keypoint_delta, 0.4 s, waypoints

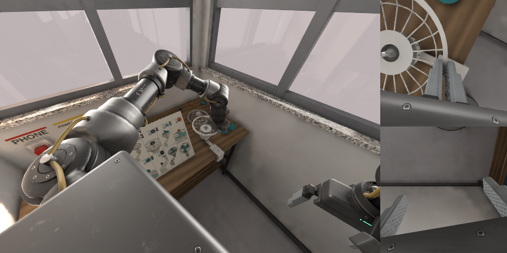R 312 372 57, 0 100 0, -77 0 64, 110. L 169 554 524, 18 95 27, 77 3 -64, 6. Base. Head 40 45. Camera 708, 0 70 71, 100 0 0

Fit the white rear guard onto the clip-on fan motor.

R500500500 L501508499495499504504499497 B500500500
